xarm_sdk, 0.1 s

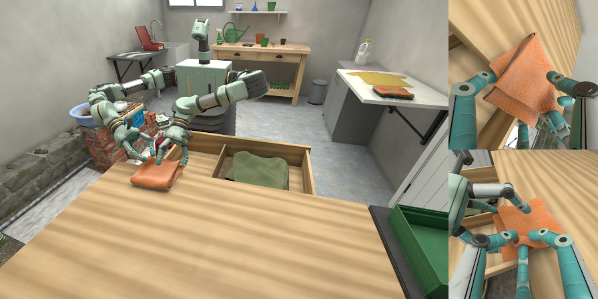R 619 -37 900, 26 80 -54, 74 -53 -42, 22, tips 0 -20 145, 16 10 144, -15 9 144. L 608 28 871, 75 -10 -66, 65 -8 75, 87, tips 0 52 147, 44 -26 147, -44 -26 147. Base. Camera 1144 382 1358, -80 -19 -57, -24 97 1
right.set_servo_cartesian([618.7, -36.9, 900.2, -142.5, -46.6, 25.1])
right.set_gripper_position(129)
right.move_thumb(0.0, -19.9, 144.7)
right.move_index(16.4, 9.5, 144.1)
right.move_middle(-15.2, 8.7, 144.0)
left.set_servo_cartesian([608.2, 28.4, 871.3, 131.1, 0.2, 82.6])
left.set_gripper_position(522)
left.move_thumb(0.0, 51.8, 146.7)
left.move_index(44.5, -26.2, 146.9)
left.move_middle(-44.4, -26.0, 147.0)
base.move(0.0, 0.0, 0.0)

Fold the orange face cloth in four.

right.set_servo_cartesian([618.0, -38.6, 897.8, -142.5, -46.7, 25.1])
right.set_gripper_position(0)
right.move_thumb(0.0, -7.1, 139.6)
right.move_index(1.0, 0.9, 136.2)
right.move_middle(0.1, 0.1, 136.3)
left.set_servo_cartesian([608.3, 28.2, 871.3, 131.1, 0.2, 82.6])
left.set_gripper_position(524)
left.move_middle(-44.3, -26.0, 147.0)
